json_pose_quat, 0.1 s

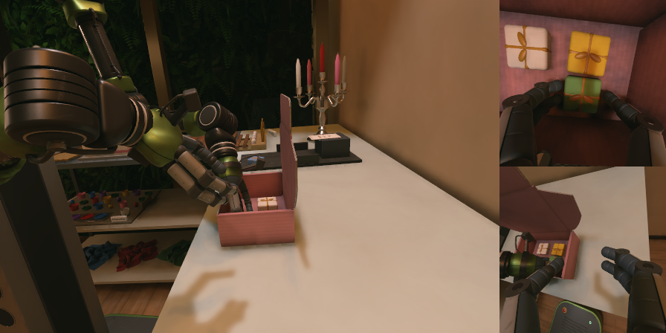R 557 -197 185, 60 39 -70, 32 -92 -23, 54, tips 0 -36 145, 12 35 146, -12 35 147. L 551 -26 23, 20 3 -98, 12 -99 0, 60, tips 0 39 145, 12 -38 147, -12 -39 146. Base. Camera 671 -584 331, -16 94 -31, 99 14 -8
{"right": {"position": [0.557, -0.197, 0.185], "rotation": [0.169, -0.916, -0.113, -0.346], "gripper": 0.054, "thumb": [0.000, -0.036, 0.145], "index": [0.012, 0.035, 0.146], "middle": [-0.012, 0.035, 0.147]}, "left": {"position": [0.551, -0.026, 0.023], "rotation": [0.006, -0.993, -0.062, -0.104], "gripper": 0.060, "thumb": [0.000, 0.039, 0.145], "index": [0.012, -0.038, 0.147], "middle": [-0.012, -0.039, 0.146]}, "base": [0.000, 0.000, 0.000]}

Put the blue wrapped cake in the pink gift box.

{"right": {"gripper": 0.055, "index": [0.012, 0.036, 0.146]}, "left": {"position": [0.551, -0.026, 0.037], "gripper": 0.061, "thumb": [0.000, 0.040, 0.145]}}
